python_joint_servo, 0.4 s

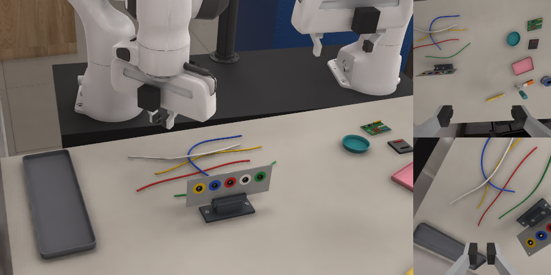R joints -17 -19 27 163 15 35 43, 410 -318 916, -1 0 -100, 72 69 -1, 13. L joints 35 4 7 114 -1 62 42, 485 -21 1071, 0 0 -100, 0 100 0, 80. Camera 1241 -509 1445, -79 27 -55, 28 96 6
right.servo_j([-0.293, -0.325, 0.464, 2.851, 0.256, 0.606, 0.747])
right.gripper.move(0.013)
left.servo_j([0.611, 0.068, 0.123, 1.984, -0.010, 1.090, 0.738])
left.gripper.move(0.080)

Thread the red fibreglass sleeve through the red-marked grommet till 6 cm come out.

right.servo_j([-0.364, -0.168, 0.593, 2.844, 0.212, 0.450, 1.125])
